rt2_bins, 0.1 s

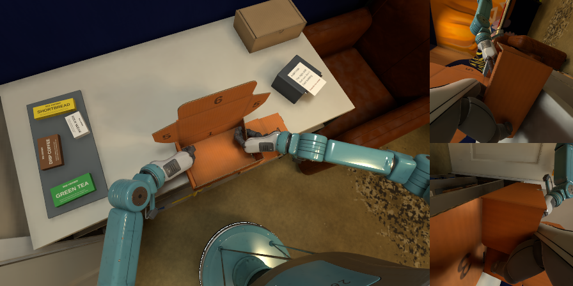R 526 -120 780, 81 0 -59, 0 100 1, 0, tips 15 40 123, 21 52 125, 4 51 124. L 527 93 787, 47 -21 -86, 1 97 -23, 10, tips 15 -36 122, 21 -60 123, 4 -62 124. Base. Camera 345 124 1454, 25 -20 -95, -43 -90 8

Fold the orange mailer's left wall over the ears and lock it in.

0 128 128 128 128 128 128 255 128 128 128 128 128 128 128 128 128 128 128 129 123 128 128 255 128 127 127 128 129 128 128 129 128 128 128 128
